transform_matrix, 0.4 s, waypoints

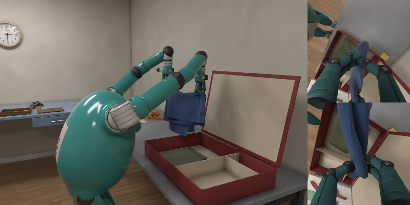R 572 16 391, 0 -1 -100, 81 58 -1, 3, tips 0 -10 142, 12 10 145, -12 10 144. L 442 201 425, 0 0 -100, 82 58 0, 0, tips 0 4 142, 12 0 142, -12 -9 145. Base. Camera -141 -1164 608, 33 93 -18, 94 -34 0
right matrix: -0.582 0.813 -0.003 0.572 0.813 0.582 -0.006 0.016 -0.003 -0.006 -1.000 0.391; gripper: 0.003; thumb: 0.000 -0.010 0.142; index: 0.012 0.010 0.145; middle: -0.012 0.010 0.144
left matrix: -0.579 0.815 -0.002 0.442 0.815 0.579 -0.002 0.201 0.000 -0.003 -1.000 0.425; gripper: 0.000; thumb: 0.000 0.004 0.142; index: 0.012 0.000 0.142; middle: -0.012 -0.009 0.145
base: 0.000 0.000 0.000

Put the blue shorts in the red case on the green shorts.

right matrix: -0.553 0.833 0.014 0.572 0.833 0.553 -0.003 0.008 -0.010 0.010 -1.000 0.391; gripper: 0.000; thumb: 0.000 0.009 0.132; index: 0.012 -0.006 0.138; middle: -0.012 -0.005 0.137
left matrix: -0.550 0.835 0.007 0.447 0.835 0.550 -0.001 0.194 -0.004 0.005 -1.000 0.424; thumb: 0.000 -0.014 0.131; index: 0.012 0.008 0.137; middle: -0.012 0.009 0.137
